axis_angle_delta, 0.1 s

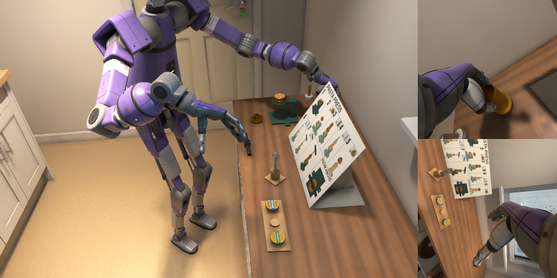R 537 -369 371, 57 -40 -72, 57 82 0, 96, tips 15 -12 123, 21 106 124, 4 106 125, -13 107 122. L 590 378 106, -1 0 -100, -81 -59 0, 41, tips 15 -18 124, 23 -75 125, 6 -74 125, -10 -41 59. Base. Camera 1013 -1019 1014, -49 62 -61, 82 56 -9

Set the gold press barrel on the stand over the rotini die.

right position: 0.0 0.0 0.0; thumb: 0.0 0.0 0.0
left position: -0.3 -0.1 2.8; rotation: 0.09 -0.99 0.10 0.2; gripper: 2.6; thumb: 0.3 -3.0 -0.8; index: -0.2 1.7 -0.4; middle: 0.0 1.5 -0.5; ring: 0.0 -0.1 -0.2
